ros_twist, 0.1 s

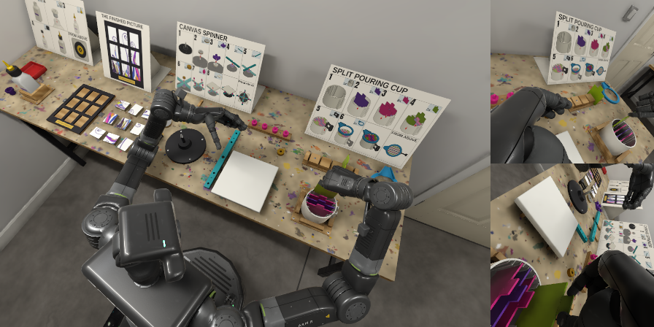R 593 -276 169, 38 10 -92, -17 99 4, 11, tips 15 28 124, 15 65 125, 7 45 62, -11 43 56, -22 42 51. L 527 65 263, -18 -87 -46, -98 13 13, 96, tips 15 12 123, 21 -106 124, 4 -106 125, -13 -107 122, -28 -104 102. Camera 194 -228 899, 38 28 -88, 56 -83 -2

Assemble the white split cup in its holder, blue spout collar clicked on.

right_twist: {linear: {x: 0.002, y: 0.004, z: -0.119}, angular: {x: 0.00, y: 0.00, z: 0.00}}
right_gripper: {position: 0.000}
right_thumb: {thumb_x: 0.000, thumb_y: 0.000, thumb_z: 0.000}
right_index: {index_x: 0.000, index_y: 0.000, index_z: 0.000}
right_middle: {middle_x: 0.000, middle_y: 0.000, middle_z: 0.000}
right_ring: {ring_x: 0.000, ring_y: 0.000, ring_z: 0.000}
right_little: {little_x: 0.000, little_y: 0.000, little_z: 0.000}
left_twist: {linear: {x: 0.000, y: 0.000, z: 0.000}, angular: {x: 0.00, y: 0.00, z: 0.00}}
left_gripper: {position: 0.096}
left_thumb: {thumb_x: 0.000, thumb_y: 0.000, thumb_z: 0.000}
left_index: {index_x: 0.000, index_y: 0.000, index_z: 0.000}
left_middle: {middle_x: 0.000, middle_y: 0.000, middle_z: 0.000}
left_ring: {ring_x: 0.000, ring_y: 0.000, ring_z: 0.000}
left_little: {little_x: 0.000, little_y: 0.000, little_z: 0.000}
